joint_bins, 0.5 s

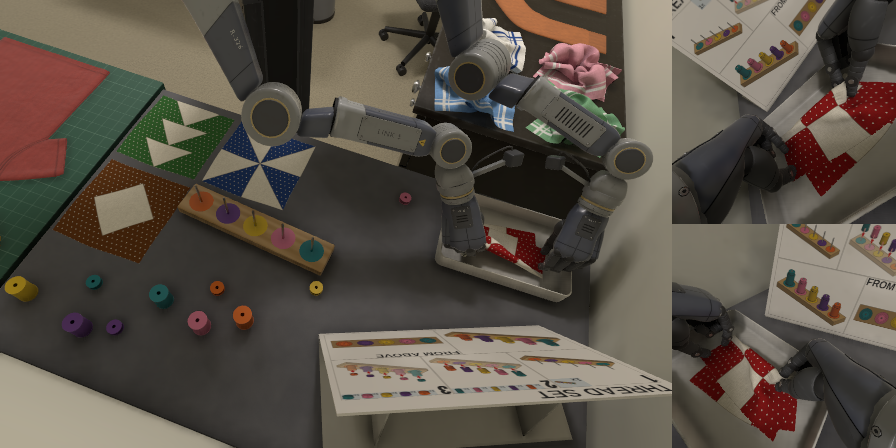R joints -28 49 -51 45 2 -58 106, 541 216 26, 8 46 -88, 93 -36 -10, 0, tips 13 43 125, 20 53 126, 6 45 62, -11 44 55, -22 42 51. L joints 22 48 9 38 29 -76 -79, 612 341 19, -1 1 -100, -71 70 1, 10, tips 15 -29 124, 15 -64 125, 7 -43 74, -10 -40 66, -21 -39 60. Torso joints 647. Base. Camera 754 -245 740, -43 25 -87, 37 93 9

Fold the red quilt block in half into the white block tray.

128 128 128 128 128 128 128 0 128 128 128 128 128 128 128 128 128 128 128 128 128 128 128 128 128 128 128 128 129 128 0 129 121 127 129 135 126 128 128 124 128 128 124 128 128 124 128 128 128 128
